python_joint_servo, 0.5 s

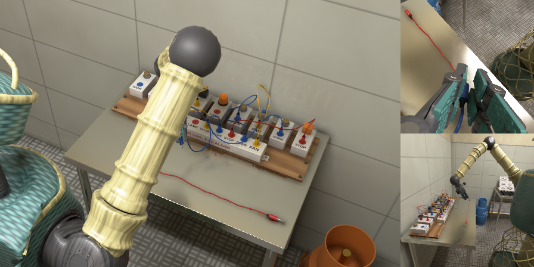R joints 137 7 29 104 -37 -80 8, 627 -133 1047, -39 -43 -81, -63 77 -10, 13. Torso joints 651. Base. Camera -319 -665 2198, 62 30 -72, 47 -88 4
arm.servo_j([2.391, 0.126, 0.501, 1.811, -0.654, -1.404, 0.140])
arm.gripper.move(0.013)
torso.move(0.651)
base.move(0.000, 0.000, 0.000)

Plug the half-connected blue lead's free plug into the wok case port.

arm.servo_j([2.412, 0.066, 0.612, 1.725, -0.605, -1.122, 0.317])
arm.gripper.move(0.000)
